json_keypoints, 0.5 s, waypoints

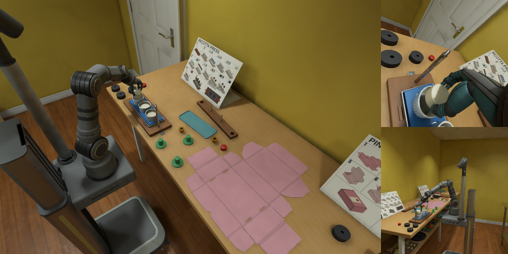R 409 326 995, -1 0 -100, 87 50 -1, 43, tips 12 11 104, 20 66 105, 5 67 105. Base. Camera 42 -739 1780, 41 58 -71, 82 -58 0
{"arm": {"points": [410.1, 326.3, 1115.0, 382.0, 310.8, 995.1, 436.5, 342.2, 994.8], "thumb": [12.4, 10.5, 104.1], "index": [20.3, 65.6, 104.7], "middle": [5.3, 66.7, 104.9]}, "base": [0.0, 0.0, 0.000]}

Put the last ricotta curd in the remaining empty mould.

{"arm": {"points": [410.3, 325.7, 1106.8, 387.6, 312.3, 987.2, 430.0, 336.7, 986.4], "thumb": [12.6, 14.8, 103.8], "index": [20.0, 63.5, 104.8], "middle": [5.2, 64.7, 104.5]}, "base": [0.2, 0.0, 0.000]}
